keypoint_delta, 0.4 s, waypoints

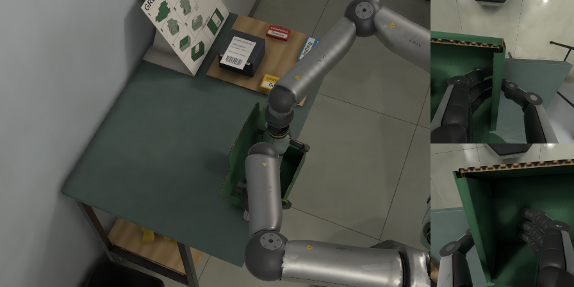R 102 1549 866, 0 100 2, -43 2 -90, 61, tips 0 -40 145, 23 42 147, 0 39 147, -23 39 147. L 24 1538 682, -10 100 1, -42 -3 -91, 4, tips 0 1 142, 23 -20 145, 0 -20 144, -23 -20 145. Base. Camera 2371, -4 86 51, 100 5 0

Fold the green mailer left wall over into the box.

R498513497508497511503503503t500500500i500504501m500502501r500506501 L501511506499499499496500491t500478486i500506498m500508498r500509497 B500500500
